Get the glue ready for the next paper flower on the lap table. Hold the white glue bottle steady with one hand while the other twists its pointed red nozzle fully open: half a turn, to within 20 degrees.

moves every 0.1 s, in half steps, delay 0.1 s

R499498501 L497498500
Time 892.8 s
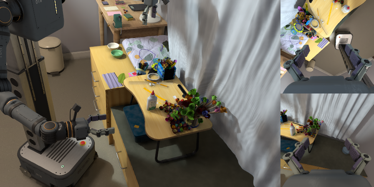C539 R483688427593509535536473411106e364672454 L524646586500600500455500411106e457558622

R505494507497496503500 L500508503496504499500
R517488518495490506500 L507524507488508495500
R533480529492482512500 L513546512478514491500
R545474543488476519500 L519566515468518488500
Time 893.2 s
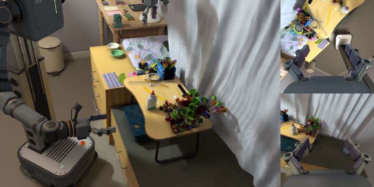C539 R485687429591512539541472413106e367672454 L525650586502600495452496412106e458561626

R552468550486474525500 L522580514462522485500
R552464552484472526500 L522586512459524482500
R551462554483472528500 L519588509461524481500
R548460554483472528500 L513588506461524478500
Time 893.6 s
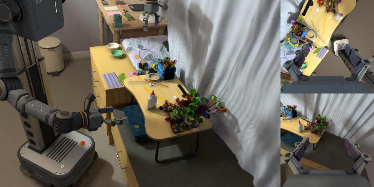C539 R494682437581528551558472423106e380670454 L529663588508596473440483422106e458579642

R547458556483472528500 L509592502462522477500
R545454557483474528500 L504594498460522475500
R544452561483474528500 L498598496462520474500
R543452563482474529500 L492602490464518471500e457658536
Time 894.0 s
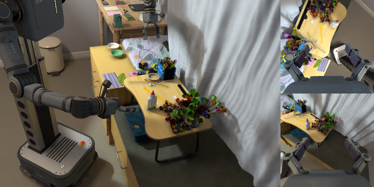C539 R501676445569542558571475434106e392666455 L531677588514587453429476434106e456596650

R542452564482474529500 L485604484464516468500e446666524
R539450565482476529500 L477606474466514466500
R535448566480478531500 L473610465468512463500
R530448568480478531500 L469614453471510463500
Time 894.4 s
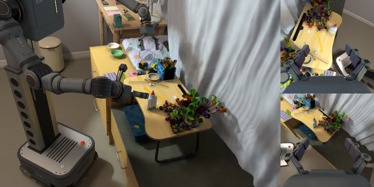C539 R509668457550560562584483449106e412655461 L529697585524571433418477447106e445629655

R526446569480478531500 L471616442477510463500
R524446572480478531500 L477616430480510466495
R521444575479478529500 L484614419486508468500
R518442578479478529500 L492610407492508474491
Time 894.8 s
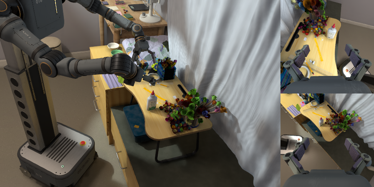C539 R514659469531574560592493462106e425642467 L525716575532556423412488455102e434657643

R514442577480480528500 L498600407496506478500
R507446573480482525500 L501588409499506483500
R499454561481486521500 L500570422501506487500
R494464548485488516500 L499552435502504491500
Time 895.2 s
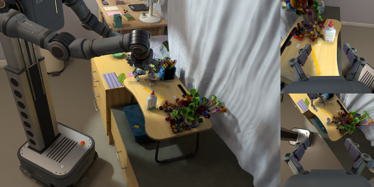C539 R516651481512584553596503472106e434626474 L526732560535550421409497458097e432673624

R493476532491492510500 L498532455503504494500
R492486517 L496516475503502497497
hold
L497498497
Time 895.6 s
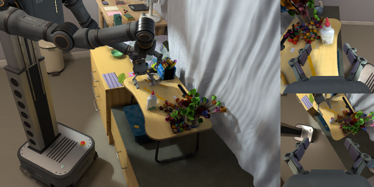C539 R516648485507587550597507475106e436620477 L526737554535550420408500460097e433675618

hold
hold
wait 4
R493498499
R490496499 L496496499
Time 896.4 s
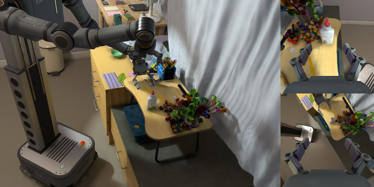C539 R516648485507586550597507475106e435620477 L526736554535550421408500460094e433675618

hold
hold
L497496500
hold
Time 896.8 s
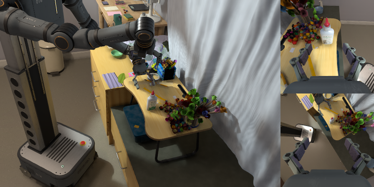C539 R515648485507586550597507475106e435621477 L526736554535550421408500460094e433675618

hold
L507510480
L518526457500498500497
L530542430
L534550417
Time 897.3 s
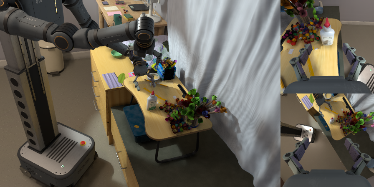C539 R515648486507587550597507475106e435621477 L527739551535549420408500460094e435676615

L533546419501500499490
L526540429501500499490
L520528448
L511518464
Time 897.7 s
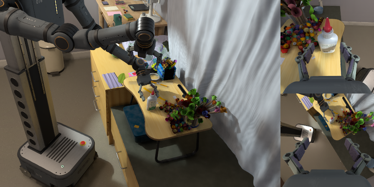C539 R516648485507586550597507475106e435621477 L534747537535549420409500460081e446675597

L505508480
hold
hold
L499496499501500501472
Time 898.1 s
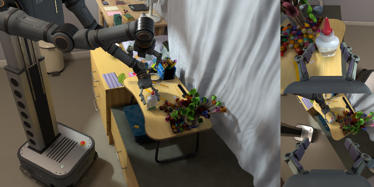C539 R515648485507586550597507475106e435621477 L534749535535549421409500459081e448674594

hold
L499496499
hold
hold
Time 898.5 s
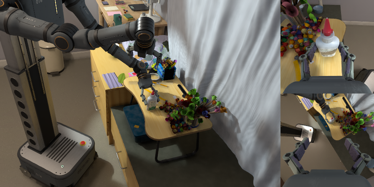C539 R515648485507586550597507475106e435621477 L535749535535550421409500460062e448674594

hold
hold
hold
L497498500500500500490
hold
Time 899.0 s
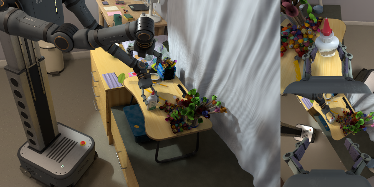C539 R515648485507586550597507475106e435621477 L535749534535550421409500460059e449674594

hold
hold
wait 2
L503474500496506502500
L510446501493512505500
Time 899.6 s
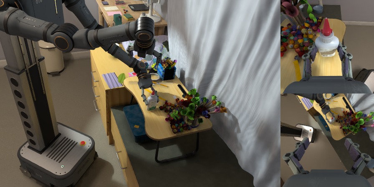C539 R515648485507586550597507475106e435621477 L535749535534550420408499460059e449674594

L520408502489520509500
L523386504486528512500
L527372503487532515500
L528366499488534516500
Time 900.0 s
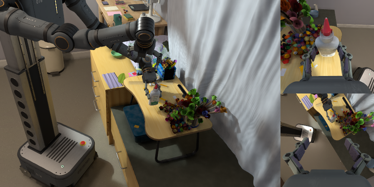C539 R515648485507586550597507475106e435621477 L539733535521546414404492472059e454670597

L528366490494532516500
R493498499500500500489 L527366479495532514500
R493498499 L521370465500530508500
R493498499500500500479 L511374448504530504500
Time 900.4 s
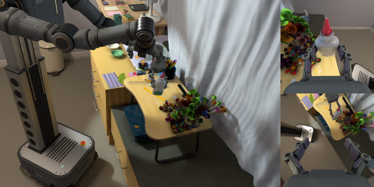C539 R515648485507587550597507475103e435622477 L544713533502544410402483490059e466661594

R494504503 L491388433514526496500
R495512506499500499481 L471402425522524490500
R493522510 L445420426529522486500
R494528513500498497483 L428434433533522484500
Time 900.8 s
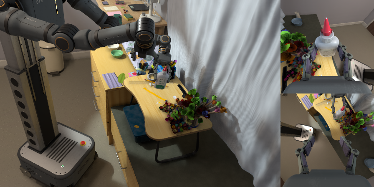C539 R516649486507587549597507475075e435622477 L542698523492552415401486501059e468659590

R494530516 L422450443536522484500
R495534517501498499484 L425458452537522485500
R497534516 L430468458538522488500
R497534516501500499484 L436472464538522491500
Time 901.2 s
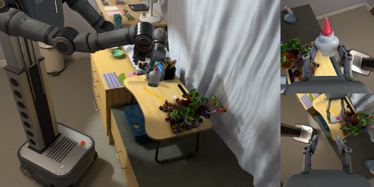C539 R516655489507586550597506476053e435627479 L529690513488571431401494512059e462664582

R497530516 L442476469535522494500
R496526513500500497500 L448478474532520494500
R496522510 L456482480527518497500
R495516509500498497500 L464486484521514497500
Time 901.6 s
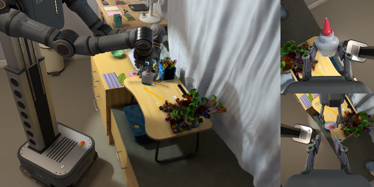C539 R516660491508586550597505476042e434631481 L521686509484583447402495521059e460664572

R495510506 L477490490
hold
hold
hold
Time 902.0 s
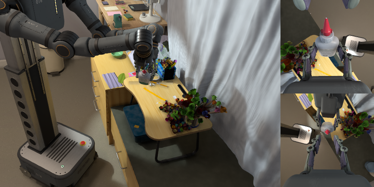C539 R516662492508586550597505477042e434632482 L519685507482586452403494525059e459663569

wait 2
R498512514500500500494
R501526525500500500490
R502536534
R502538531500500500487
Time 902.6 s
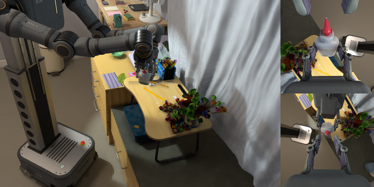C539 R516664494507586550597505477038e434632483 L519686507482586452403494525059e459663569

R500530524
R498522517
hold
R494504503
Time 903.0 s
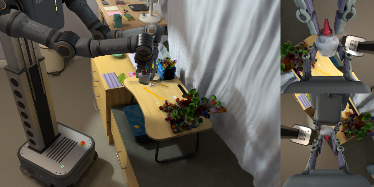C539 R517669498507586550597505477028e434634485 L519686507482586452403494525059e459663569

hold
R494500500499500499472
hold
hold
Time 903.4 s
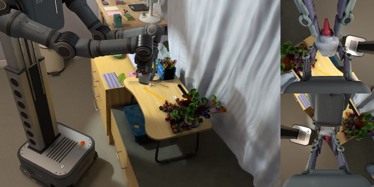C539 R517670498508586550597505477023e433634485 L519686507482586452403494525059e459663569

hold
hold
hold
hold
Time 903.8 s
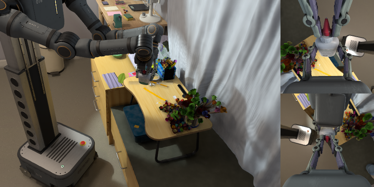C539 R517670498508586550597505477020e433635485 L519686507482586452403494525059e459663569

hold
R494496500498468482500
R494496500495432461500
R494496500491398441500 L496496499501500501500
R494498500489382431500
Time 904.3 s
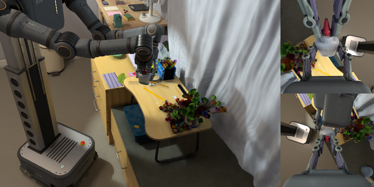C539 R517670498508586550599497491020e433635485 L519685507483586452403494525059e459663569

R496496499489376428500
R496498502488374427500 L497498500
R496498502489372426500
R496498502489372426500
